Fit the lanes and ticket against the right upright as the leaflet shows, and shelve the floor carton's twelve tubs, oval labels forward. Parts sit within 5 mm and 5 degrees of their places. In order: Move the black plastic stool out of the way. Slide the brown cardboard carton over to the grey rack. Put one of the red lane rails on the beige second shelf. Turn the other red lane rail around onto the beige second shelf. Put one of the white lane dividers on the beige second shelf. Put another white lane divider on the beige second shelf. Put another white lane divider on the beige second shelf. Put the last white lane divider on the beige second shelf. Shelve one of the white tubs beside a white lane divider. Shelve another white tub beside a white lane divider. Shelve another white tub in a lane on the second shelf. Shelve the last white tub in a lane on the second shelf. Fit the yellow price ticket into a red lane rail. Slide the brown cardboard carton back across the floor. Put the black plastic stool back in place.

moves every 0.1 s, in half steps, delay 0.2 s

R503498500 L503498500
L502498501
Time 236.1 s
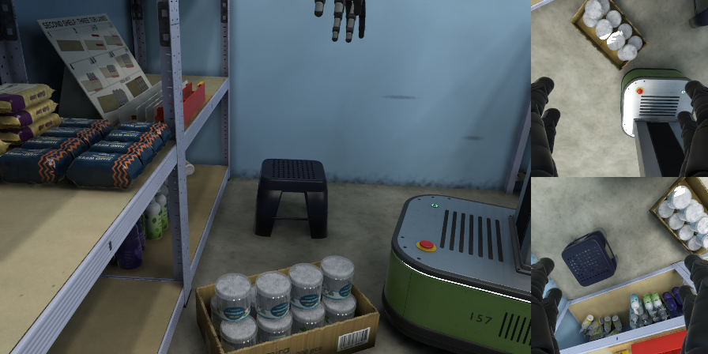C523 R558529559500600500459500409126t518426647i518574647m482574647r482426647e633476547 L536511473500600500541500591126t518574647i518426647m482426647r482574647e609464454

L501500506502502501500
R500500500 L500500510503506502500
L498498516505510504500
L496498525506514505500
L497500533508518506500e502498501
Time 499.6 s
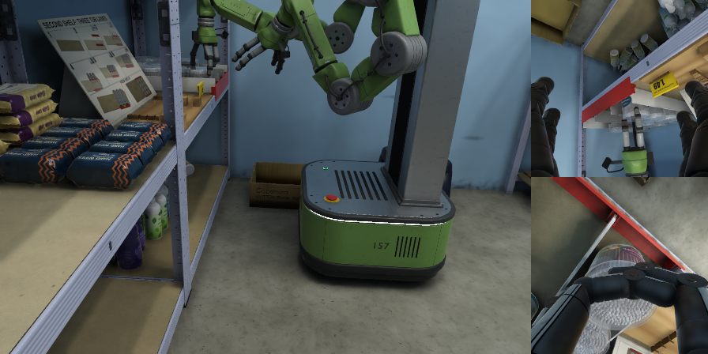C523 R446570649497600498560500420000t518528596i518499620m482555647r482445647e520528633 L494557596457578546417487445126t518574647i518426647m482426647r482574647e558565532

hold
R504468501502502501500i500491491
R512442507504504501500t500501505i500491491
R540446524510510503500i500491491
R574468542518518504500
R600478557525524504500t500501504e581526490
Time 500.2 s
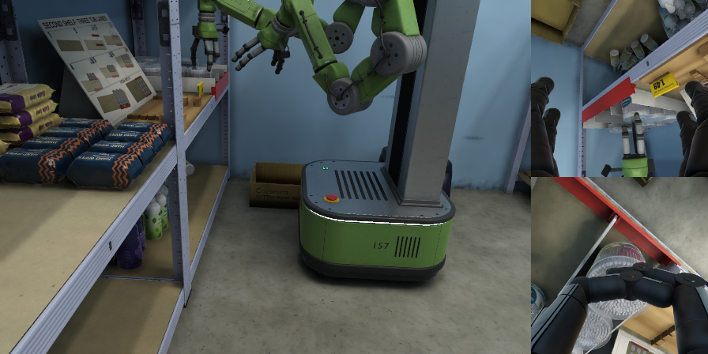C523 R447564649496600499559502419000t518527596i518497619m482554647r482446647e521525633 L494557596457578546417487445126t518574647i518426647m482426647r482574647e558565532

R612482567528530507500t500501503e584544490 Le504494495
R613502573522538507500
R607528574511544506500
R585570566493550502500
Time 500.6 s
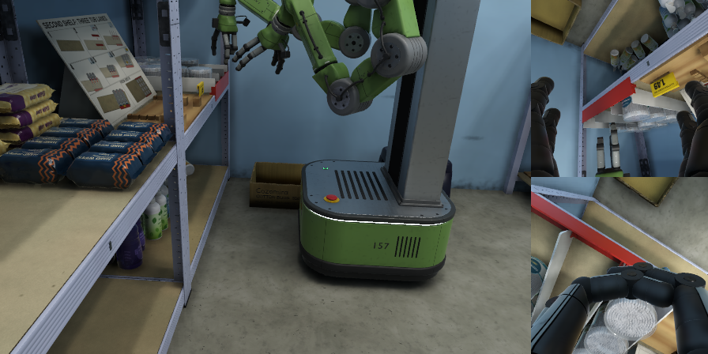C523 R465559661492598516544518412000t518527596i518497620m482554647r482446647e537530631 L494557596457578546417487445126t518574647i518426647m482426647r482574647e558565532

R562602561480554500500
R548622555470556497500
R542624550468556495500e505546532
R545624543469554494500
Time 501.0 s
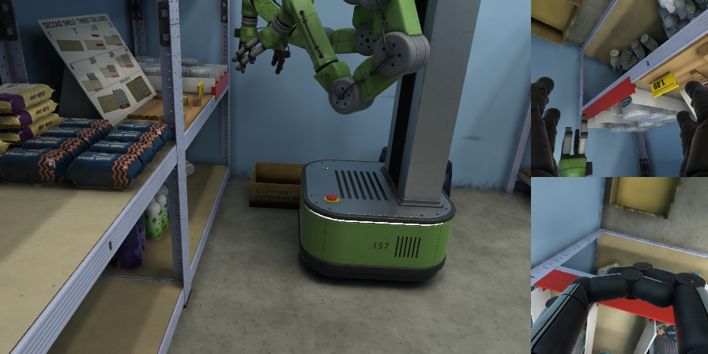C523 R483572676494599516510516402000t518527596i518497620m482554647r482446647e548543634 L494557596457578546417487445126t518574647i518426647m482426647r482574647e558565531

R553622536475552493500
R564618525481546492500
R575614511488538493500
R589604493494528495500
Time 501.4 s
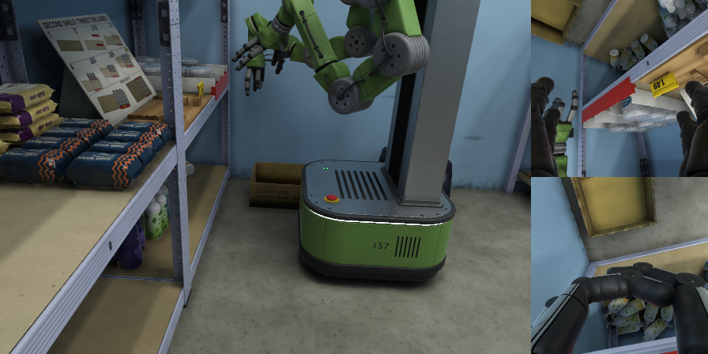C523 R493599685501600494471494405000t518527596i518497620m482554647r482446647e550554641 L494557596457578546417487445126t518574647i518426647m482426647r482574647e558565532

R598594478500520497500
R605588470506514499500
R605584466507512501500
R608582462507510501500
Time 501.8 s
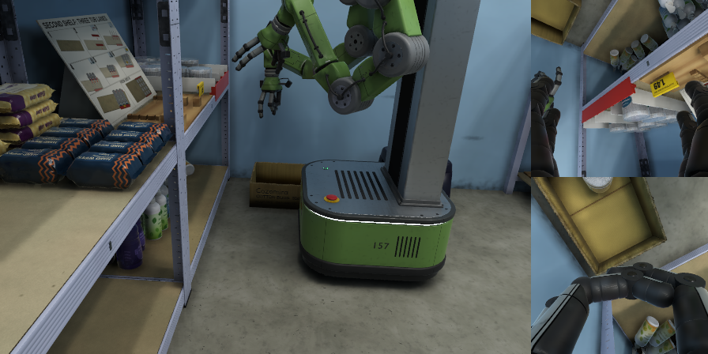C523 R512622685503599486450490414000t518527596i518497620m482554647r482446647e561565635 L494557597457578546417487445126t518574647i518426647m482426647r482574647e558565531

R608582462508510499500
R608582462508510499500
R607582464507510501500
R607582464507510501500
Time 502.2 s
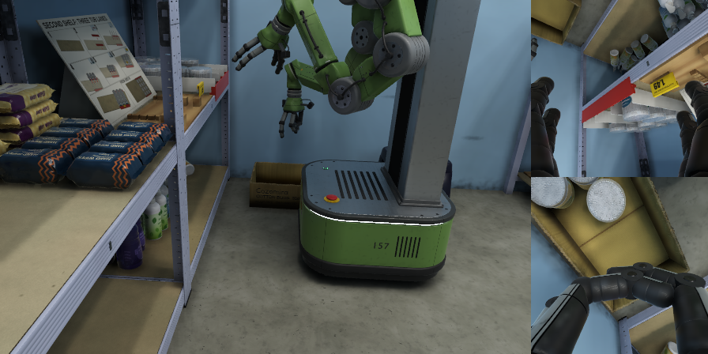C523 R534640677501600491443494418000t518527596i518497620m482554647r482446647e575572618 L494557596457578546417487445126t518574647i518426647m482426647r482574647e558565532

R607582464508510499500
R605580466508510499500
R600576466507510498500
R582564473506508499500
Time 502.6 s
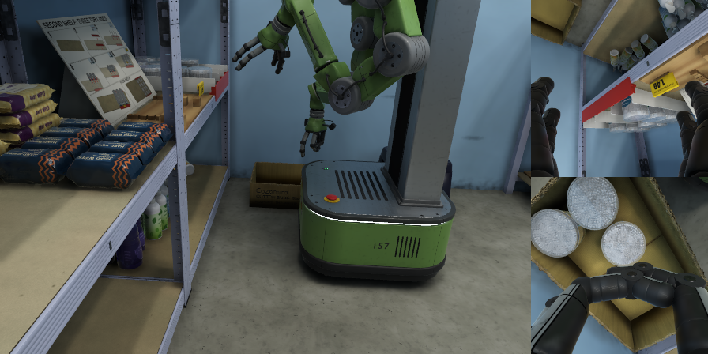C523 R557657670500600495437496423000t518527596i518497620m482554647r482446647e579573603 L494557596457578546417487445126t518574647i518426647m482426647r482574647e558565532

R563548481506504499500
R544532486504502498500
R527520491502502497500
R514510498
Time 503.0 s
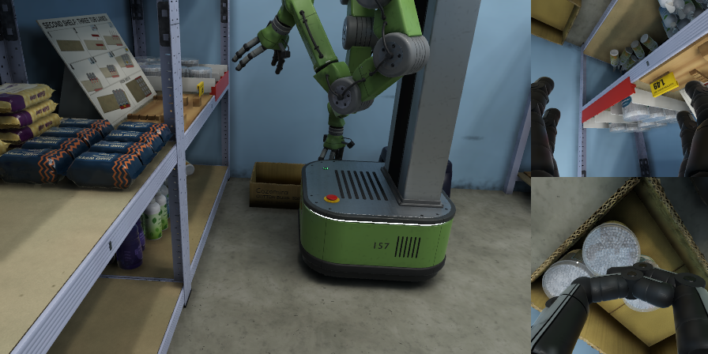C523 R575671664498600499432498427000t518527596i518497620m482554647r482446647e572574596 L494557596457578546417487445126t518574647i518426647m482426647r482574647e558565532

hold
hold
hold
hold
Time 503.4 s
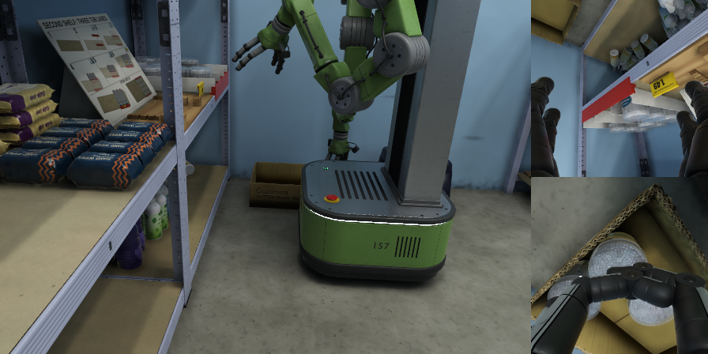C523 R578674663499600500431500427000t518527596i518497620m482554647r482446647e571574596 L494557596457578546417487445126t518574647i518426647m482426647r482574647e558565532

hold
R502500501
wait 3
R500522500
R501544498
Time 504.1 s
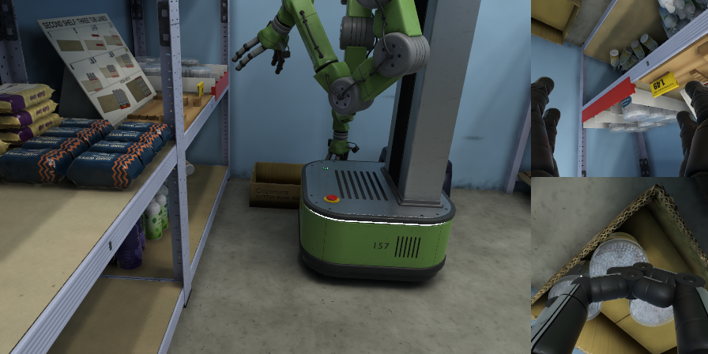C523 R578674663500600500431500427000t518527596i518497620m482554647r482446647e571574597 L494557596457578546417487445126t518574647i518426647m482426647r482574647e558565532

R501550498
R500542500
R500532500
R500524500
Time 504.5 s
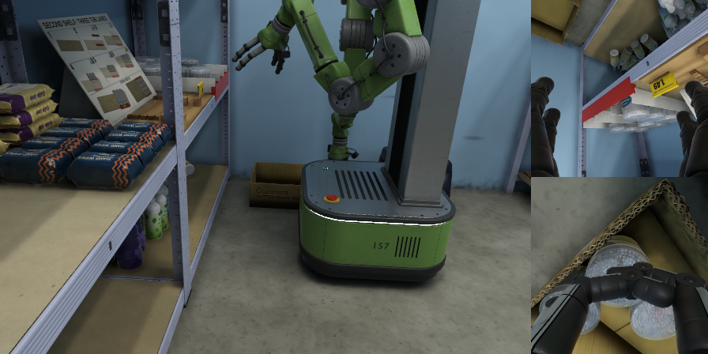C523 R579682663500600500432500427000t518527596i518497620m482554647r482446647e571576600 L494557596457578546417487445126t518574647i518426647m482426647r482574647e558565532

R502514501
R501508498
R500502500
hold
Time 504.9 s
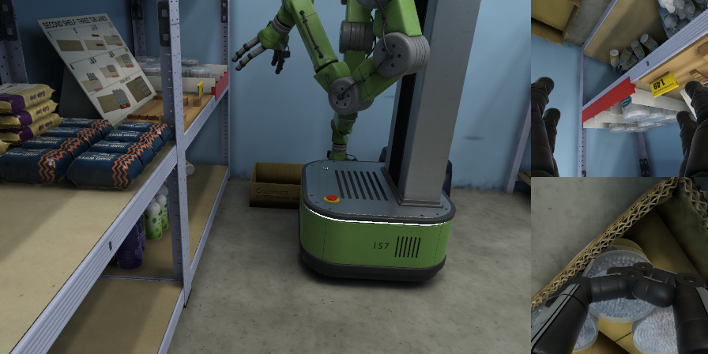C523 R579687663500600500431500427000t518527596i518497620m482554647r482446647e571577603 L494557596457578546417487445126t518574647i518426647m482426647r482574647e558565532

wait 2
Rm500484500r500517500
Rm500483500
Rm500483500r500517500
Rm500483499r500517499
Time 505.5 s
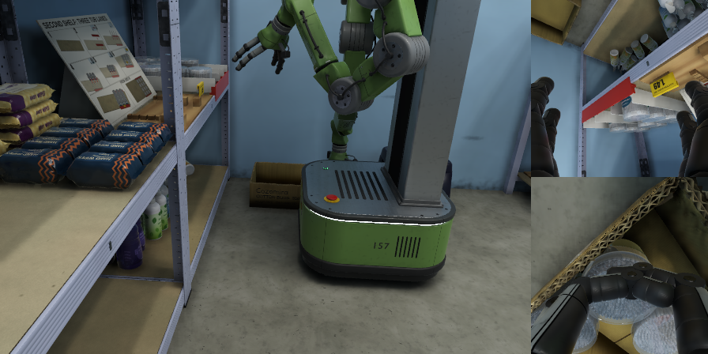C523 R579688663500600500431500427000t518527596i518497620m482552647r482448647e572577603 L494557596457578546417487445126t518574647i518426647m482426647r482574647e558565532

hold
hold
Rt500501504m500484500
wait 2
R500460500
R500416500
R500384500
R496370502
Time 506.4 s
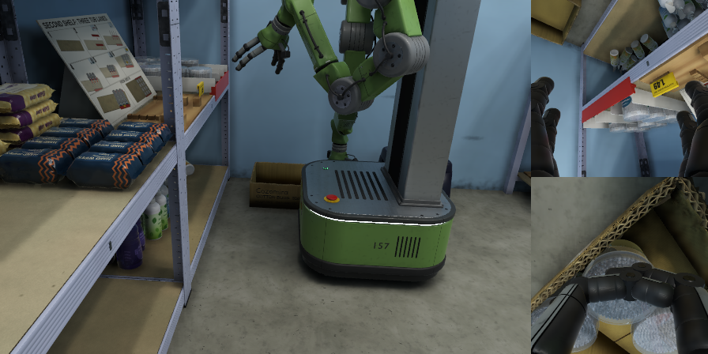C523 R579685663500600500431500427000t518527596i518496619m482550647r482451647e571577602 L494557597457578546417487445126t518574647i518426647m482426647r482574647e558565532

R476372512499496502500
R450384522500494503500
R422406535501490506500
R400424544499488507500
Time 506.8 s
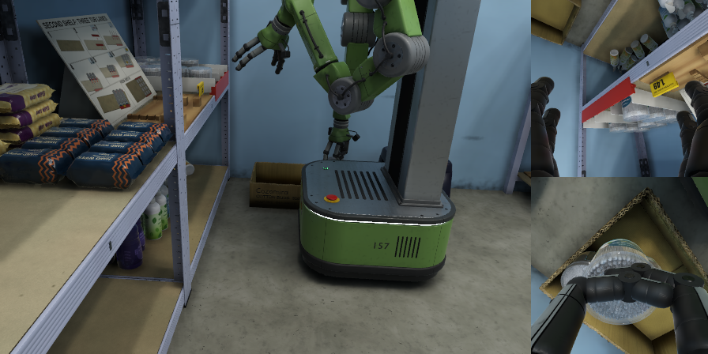C523 R577659664500600501432500427000t518527595i518496618m482550647r482451647e571570592 L494557596457578546417487445126t518574647i518426647m482426647r482574647e558565532

R388430550499486507500e532500560
R385430550501486508500
R385430550503486510500
R386432548503486510500
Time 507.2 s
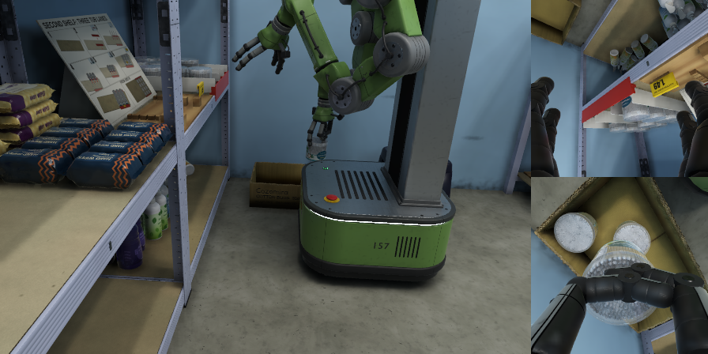C523 R557641673497600501438499421000t518527595i518496618m482550647r482451647e580569598 L494557596457578546417487445126t518574647i518426647m482426647r482574647e558565531

R385430550501486508500
R386430548501486508500
R386430548503486510500
R386428548503486510500
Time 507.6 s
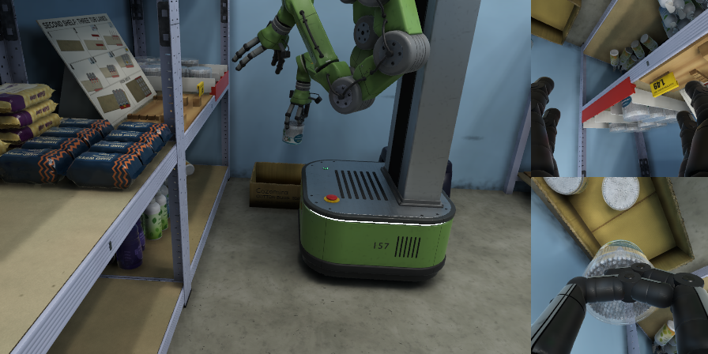C523 R533627683492600503447498415000t518527595i518496618m482550647r482451647e577570615 L494557596457578546417487445126t518574647i518426647m482426647r482574647e559564531

R388424547503486510500
R392418540504484511500
R405406525506480512500
R419390510509476515500
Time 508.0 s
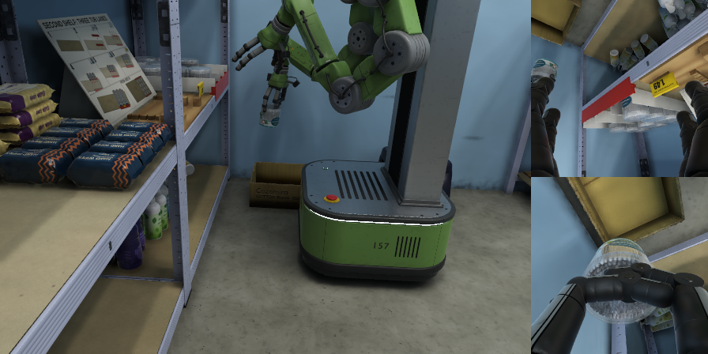C523 R508613693486599503456497410000t518527595i518496618m482550647r482451647e564567632 L494557596457578546417487445126t518574647i518426647m482426647r482574647e559564531

R439378490512474514500
R457372474512470514500
R470368461513468515500
R480368454515470514500
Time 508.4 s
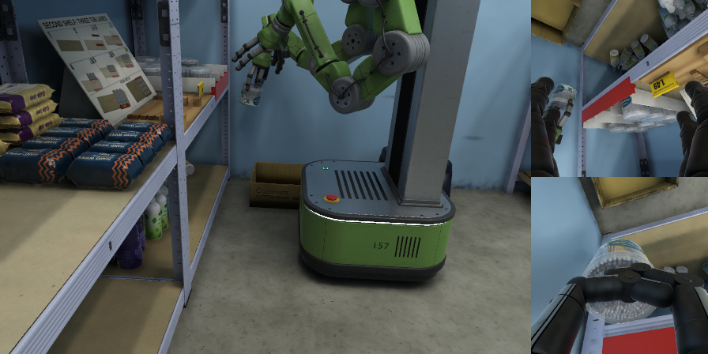C523 R490591695477597506471499404000t518527595i518496618m482550647r482451647e554560641 L494557597457578546417487445126t518574647i518426647m482426647r482574647e559564531

R483368454515470514500
R479374458514470511500
R459398478510472500500
R436428501506476489500
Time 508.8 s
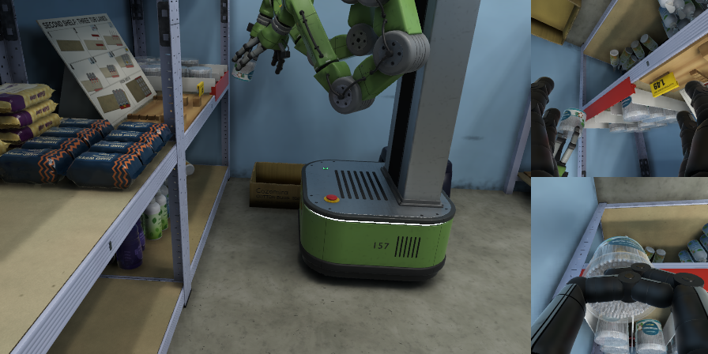C523 R485563687465593509493508401000t518527595i518496618m482550647r482451647e553550639 L494557596457578546417487445126t518574647i518426647m482426647r482574647e559564531

R422466525500482480500
R418496540497488472500
R419512546495492471500
R423512547495492474500e412426548 Le500502500
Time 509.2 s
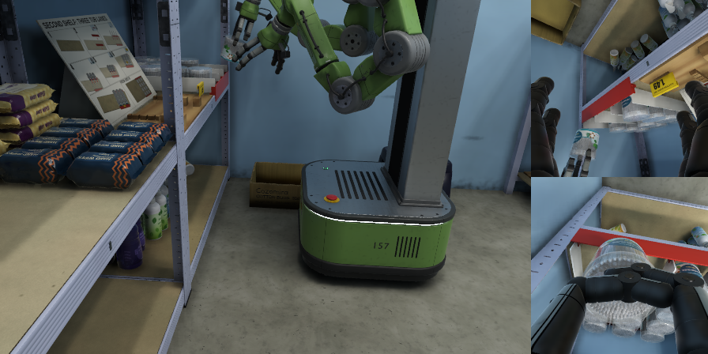C523 R472548686470595507512512401000t518527595i518496618m482550647r482451647e541534645 L494557596457578546417487445126t518574647i518426647m482426647r482574647e559564531

R427512545496492476500
R436510539498494480500
R450510532499496484500
R468506521500498490500
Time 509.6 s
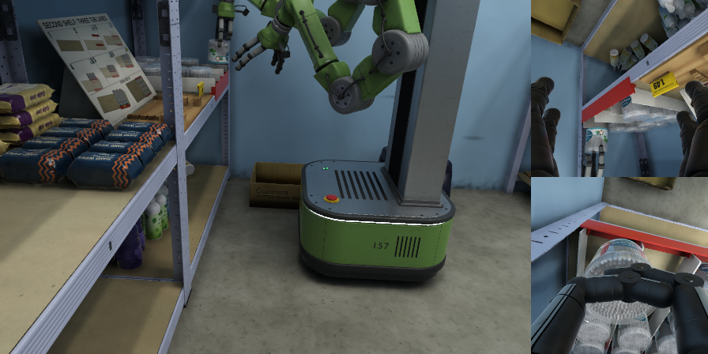C523 R456551695492600501520503402000t518527595i518496618m482550647r482451647e521516655 L494557597457578546418486445126t518574647i518426647m482426647r482574647e559565531

hold
hold
hold
hold
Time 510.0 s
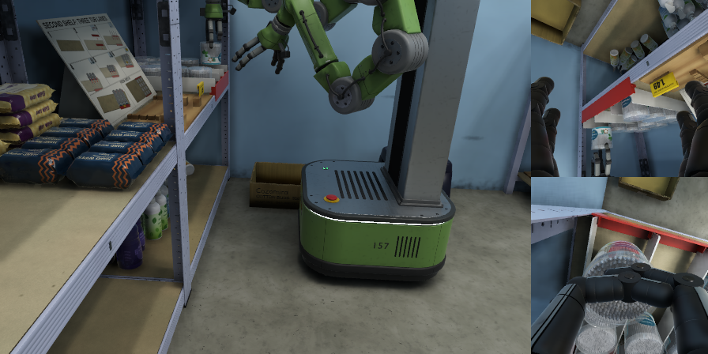C523 R449552700501600499523499403000t518527595i518496618m482550647r482451647e511508660 L494557597457578546417487445126t518574647i518426647m482426647r482574647e559565531

hold
hold
R503512500500498503500
R503530502
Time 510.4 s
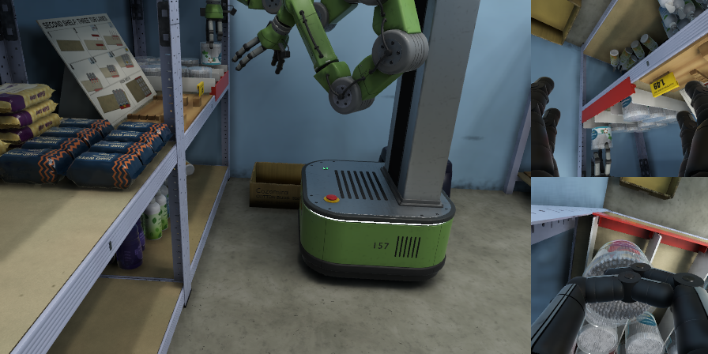C523 R449553700500600500523500403000t518527595i518496618m482550647r482451647e512509660 L494557596457578546417487445126t518574647i518426647m482426647r482574647e559565531

R504546501
R503548500
R501542498
R498532499
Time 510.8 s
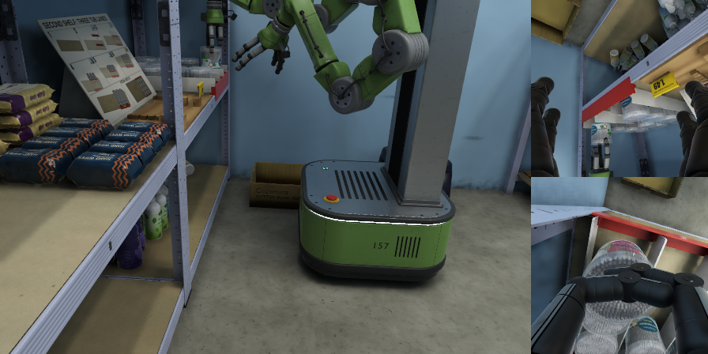C523 R449559700499600500524500403000t518527595i518496618m482550647r482451647e512514660 L494557597457578546417487445126t518574647i518426647m482426647r482574647e559565531

R496520499
R494512498
R496510499
R498510499
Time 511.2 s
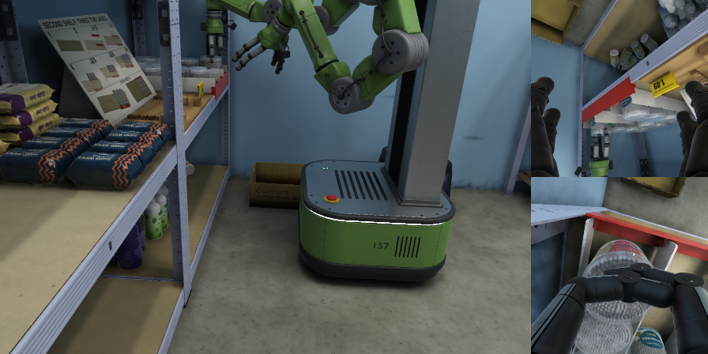C523 R448567700500600500524500403000t518527595i518496618m482550647r482451647e512519660 L494557597457578546417487445126t518574647i518426647m482426647r482574647e559565531

R501510498
R501506498
hold
hold
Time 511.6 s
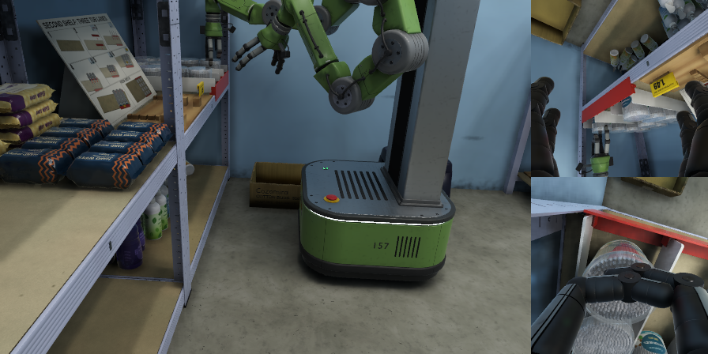C523 R448570700499600500524500403000t518527595i518496618m482550647r482451647e512521660 L494557597457578546417487445126t518574647i518426647m482426647r482574647e559565531

Rt500503509i500492490m500506500r500492500
Rm500509500r500489499
Rm500510500r500487499
Ri500492490m500505499r500494499
Rt500501508m500499499r500502500
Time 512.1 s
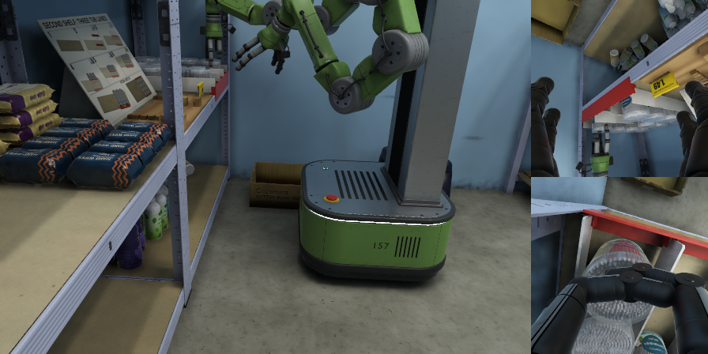C523 R448570700499600500524500403000t518528596i518497618m482555648r482444646e512521660 L494557596457578546417487445126t518574647i518426647m482426647r482574647e559565531

Ri500492491m500496500r500505501
Rt500501506m500497500r500505501
Rt500500504i500491491m500498500
Rt500499503i500491491
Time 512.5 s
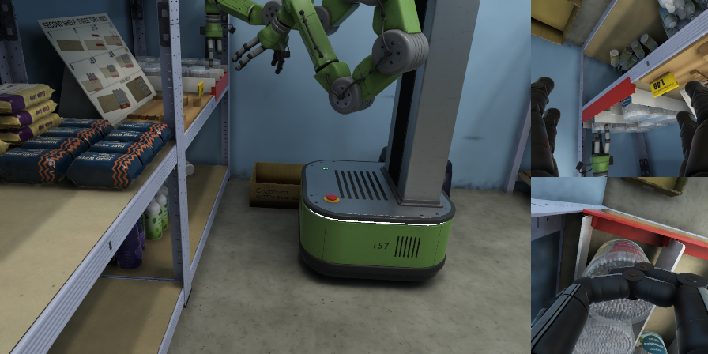C523 R448570700499600500523500403000t518528596i518499620m482556647r482443646e512521660 L494557596457578546417487445126t518574647i518426647m482426647r482574647e559565531

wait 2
Ri500491491
Rt500501505i500491491
Ri500491491
R502496497
Rt500501504
Rt500501503
hold
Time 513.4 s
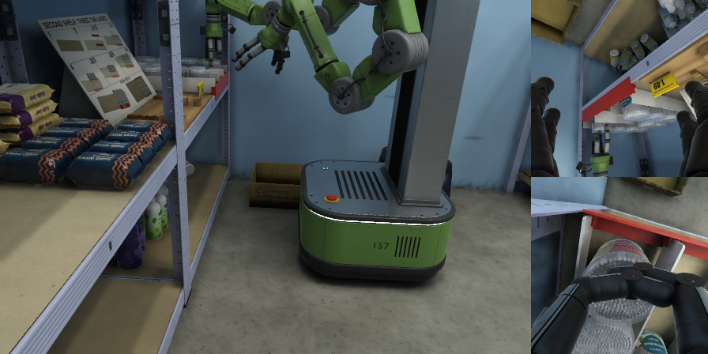C523 R448570700499600500523500403000t518527596i518497620m482554647r482445647e512521660 L494557597457578546417487445126t518574647i518426647m482426647r482574647e559565531

hold
R505470496
R512444494500498503500
R538452484500498513500
R564478474500500520500
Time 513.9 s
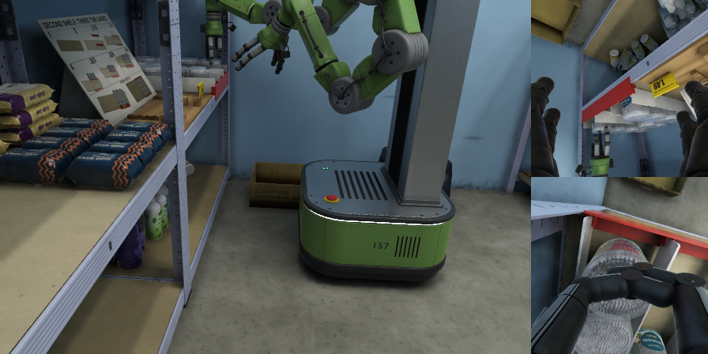C523 R448566700499600500524500403000t518527596i518497620m482554647r482445647e512520659 L494557597457578546417487445126t518574647i518426647m482426647r482574647e559565531

R580496469497500523500
R587506466498498526500
R593516466498496526500
R588546472497494520500
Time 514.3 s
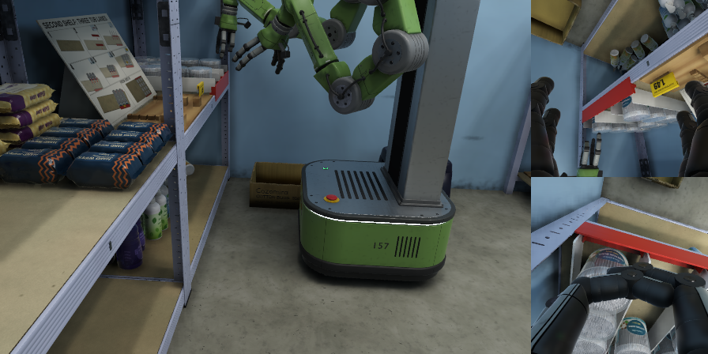C523 R461561695483599500524504403000t518527596i518497620m482554647r482445647e526529654 L494557597457578546417487445126t518574647i518426647m482426647r482574647e559565531

R579586483497494513500
R565620495498492506500
R552630502500492500500
R546632503501492498500
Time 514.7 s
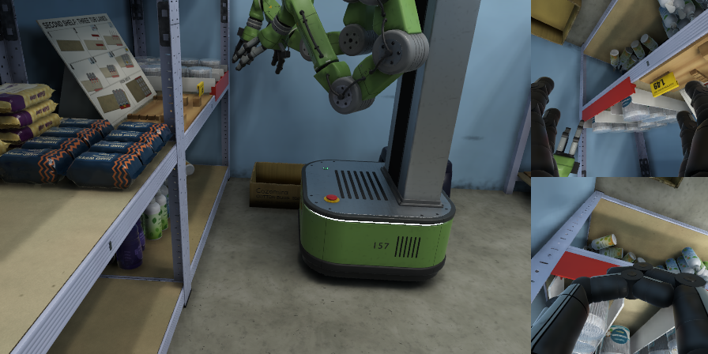C523 R478574690469595499527507404000t518527596i518497620m482554647r482445647e546547645 L494557596457578546417487445126t518574647i518426647m482426647r482574647e559565531

R546630503501492498500
R552628502502492497500
R557626499502492497500
R566620490504492495500
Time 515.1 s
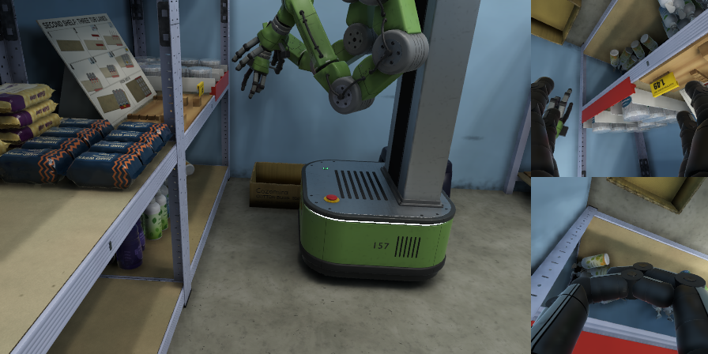C523 R488603691470595497533507406000t518527596i518497620m482554647r482445647e556560639 L494557596457578546417487445126t518574647i518426647m482426647r482574647e559565531

R576612483505490494500
R587602474506488489500
R595594470505488486500
R600588466505490486500
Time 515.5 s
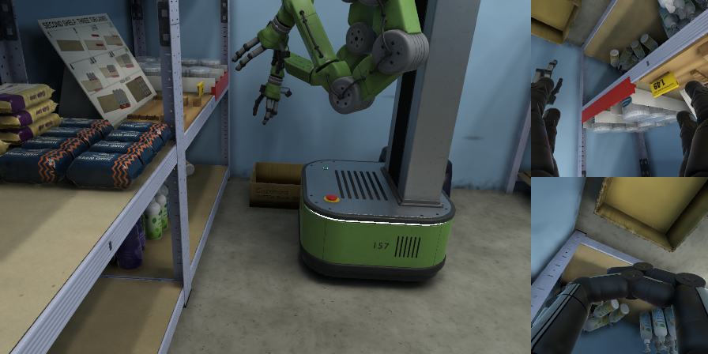C523 R503628689474597497540507409000t518527596i518497620m482554647r482445647e565568632 L494557596457578546417487445126t518574647i518426647m482426647r482574647e559565531

R602586463505490486500
R602584460504488485500
R602582460504488485500
R602582463504488485500
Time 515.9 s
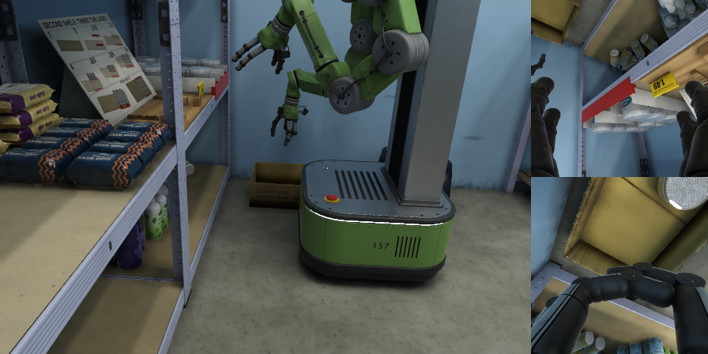C523 R525647682484599498548506413000t518527596i518497620m482554647r482445647e574571620 L494557596457578546417487445126t518574647i518426647m482426647r482574647e559565531

R599582463504488485500
R589574468504488485500
R575560472503490487500
R553542481502494491500
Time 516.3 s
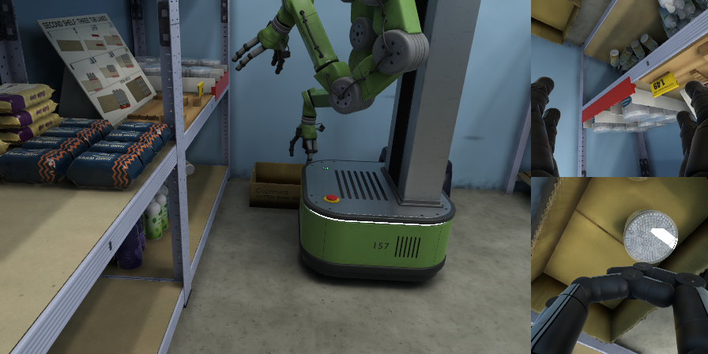C523 R546665674494600499557502418000t518527596i518497620m482554647r482445647e578573611 L494557596457578546417487445126t518574647i518426647m482426647r482574647e559565531

R534526489502498494500
R518514496502498497500
R507504498
hold
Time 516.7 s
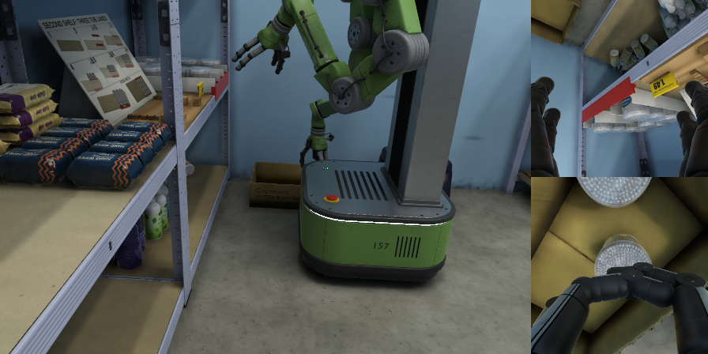C523 R557674671499600500560500420000t518527596i518497620m482554647r482445647e578573607 L494557596457578546417487445126t518574647i518426647m482426647r482574647e559565531

hold
hold
R500500500
R500504500
R500514497500504500500
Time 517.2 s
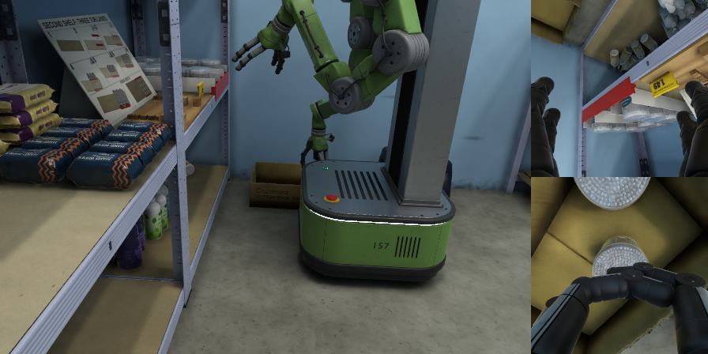C523 R557674671500600500561500420000t518527596i518497620m482554647r482445647e578573607 L494557596457578546417487445126t518574647i518426647m482426647r482574647e559565531

R500524497500506500500
R501528496500506500500
R501530496500504500500
R500534497500502500500
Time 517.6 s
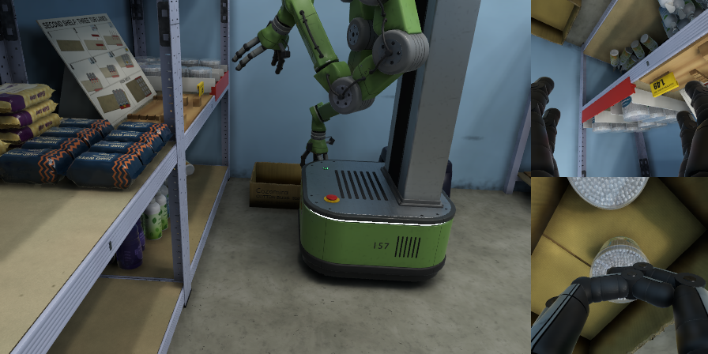C523 R557678670500600500558500419000t518527596i518497620m482554647r482445647e578574608 L494557596457578546417487445126t518574647i518426647m482426647r482574647e559565531

R500536500
R500530500
R500522500
R501514498
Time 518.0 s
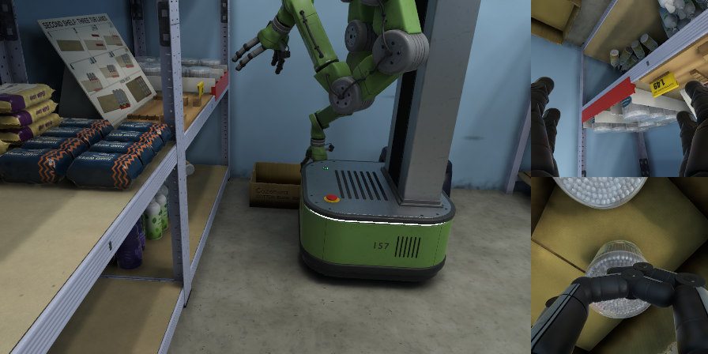C523 R557685670500600500557500418000t518527596i518497620m482554647r482445647e577576612 L494557596457578546417487445126t518574647i518426647m482426647r482574647e559565531

hold
R500500500
R500500500
hold
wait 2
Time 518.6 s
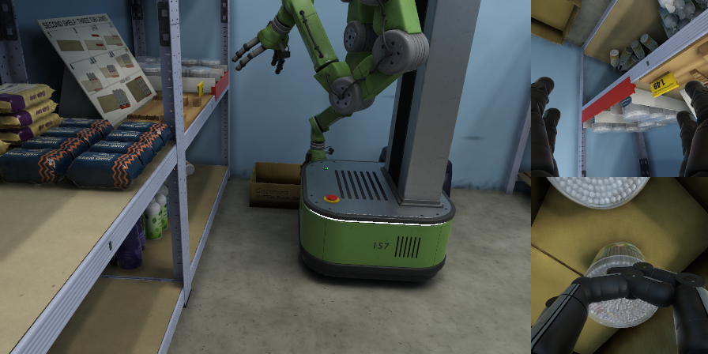C523 R557688670500600500557500418000t518527596i518497620m482554647r482445647e576576614 L494557596457578546417487445126t518574647i518426647m482426647r482574647e559565531

hold
R500500500
hold
R499500502
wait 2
Rm500497500r500504500
Rm500483500r500517500
hold
Rm500483500r500517500
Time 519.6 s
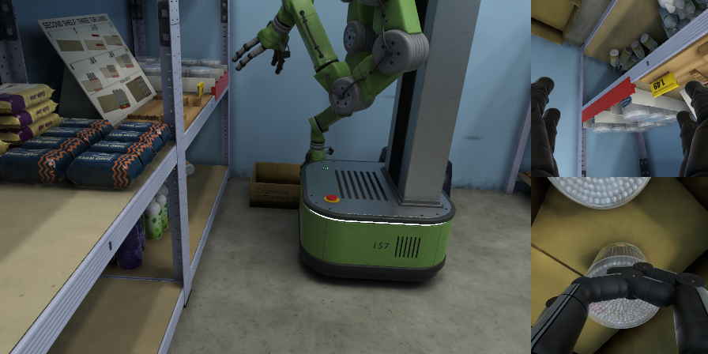C523 R557688670500600500557500418000t518527596i518497620m482554647r482446647e576577614 L494557596457578546417487445126t518574647i518426647m482426647r482574647e559565531

hold
Rm500484500
hold
Rt500501504
hold
Rt500502505
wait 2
R500458500
R500416500
